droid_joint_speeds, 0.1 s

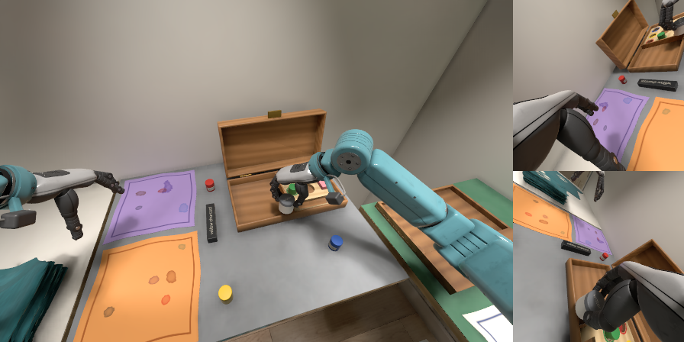R joints 41 44 -29 120 59 -80 0, 477 -184 97, 0 0 -100, 69 72 0, 34, tips 15 22 124, 22 71 125, 4 71 125. L joints 48 48 -21 121 58 -90 18, 502 250 169, 0 0 -100, -91 42 0, 96, tips 15 12 123, 21 -106 124, 4 -106 125. Torso joints 244. Base. Head -14 43. Camera 174 -20 523, 70 -18 -69, -25 -97 0

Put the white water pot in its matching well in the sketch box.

[0.08, 0.14, 0.22, -0.55, -0.13, 0.11, 0.12, 0.80, 0.009, 0.010, -0.002, 0.000, 0.000, 0.000, 0.000, 0.000, 0.000, 0.00, 0.00, 0.00, 0.00, 0.00, 0.00, 0.00, 0.00, 0.000, 0.000, 0.000, 0.000, 0.000, 0.000, 0.000, 0.000, 0.000, 0.000, 0.000, 0.000, 0.00, 0.00, 0.00]
